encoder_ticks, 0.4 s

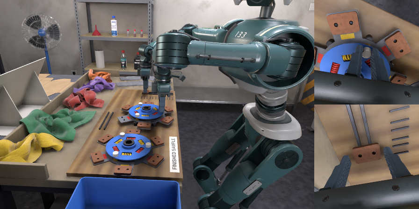R joints 91 54 -106 94 -91 75 -140, 483 -295 45, 0 0 -100, -2 100 0, 61. L joints 96 15 -107 104 91 -73 98, 384 0 64, 1 -1 -100, -17 98 -1, 16. Torso joints 378. Base. Camera 366 847 455, 4 -91 -40, -100 -5 2
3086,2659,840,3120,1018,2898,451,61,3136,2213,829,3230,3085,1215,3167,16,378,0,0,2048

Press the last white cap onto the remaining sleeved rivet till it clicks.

3085,2657,840,3116,1019,2898,448,61,3122,2209,822,3220,3074,1223,3165,0,378,0,0,2048
